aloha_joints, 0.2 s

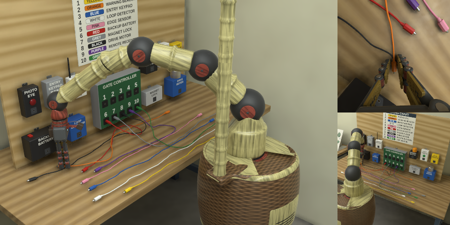R joints -43 48 21 59 4 53 -19, 565 521 784, -5 3 -100, -86 50 5, 19. Torso joints 163. Base. Camera -887 1087 1733, 71 -55 -43, -61 -79 0
[-0.753, 0.844, 0.359, 1.023, 0.064, 0.927, -0.327, 0.15, 0.163, 0.000, 0.000, 0.000]

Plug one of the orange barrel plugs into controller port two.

[-0.753, 0.843, 0.359, 1.023, 0.064, 0.926, -0.326, 0.00, 0.163, 0.000, 0.000, 0.000]
